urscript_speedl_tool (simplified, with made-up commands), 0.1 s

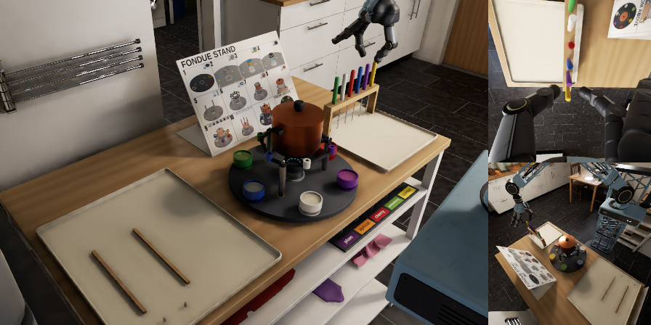R 407 486 1312, -4 100 4, -66 -6 75, 33, tips 0 -29 176, 30 122 159, 0 27 178, -30 125 157. Camera 727, 0 57 82, 100 0 0

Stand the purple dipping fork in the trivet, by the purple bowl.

speedl(in_tool([0.000, 0.000, 0.000, 0.00, 0.00, 0.00]), a=5)
rq_move(198)
set_thumb([0.000, 0.000, 0.000])
set_index([0.000, 0.000, 0.000])
set_middle([0.000, 0.000, 0.000])
set_ring([0.000, 0.000, 0.000])
